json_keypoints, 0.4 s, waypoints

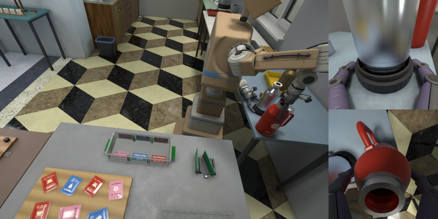R 325 -245 935, 0 1 -100, -24 -97 -1, 109, tips 0 -63 147, 0 63 147. L 324 -69 791, 57 -80 -18, -82 -58 0, 110, tips 0 63 146, 0 -63 147. Base. Camera -163 -1023 1552, -13 70 -71, 97 25 6
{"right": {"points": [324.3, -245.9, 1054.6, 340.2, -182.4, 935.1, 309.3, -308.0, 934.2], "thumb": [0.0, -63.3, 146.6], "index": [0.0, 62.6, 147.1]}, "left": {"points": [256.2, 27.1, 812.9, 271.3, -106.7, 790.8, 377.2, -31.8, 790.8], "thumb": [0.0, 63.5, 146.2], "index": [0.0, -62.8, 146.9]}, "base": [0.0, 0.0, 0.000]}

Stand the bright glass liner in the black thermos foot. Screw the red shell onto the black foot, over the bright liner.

{"right": {"points": [325.3, -244.7, 1054.6, 337.9, -192.2, 934.6, 312.1, -297.1, 934.6], "thumb": [0.0, -51.3, 148.5], "index": [0.0, 38.0, 147.5]}, "left": {"points": [256.7, 26.7, 813.4, 279.3, -100.9, 790.3, 368.2, -39.3, 790.3], "thumb": [0.0, 51.1, 148.4], "index": [0.0, -36.9, 147.5]}, "base": [0.2, 0.1, 0.000]}
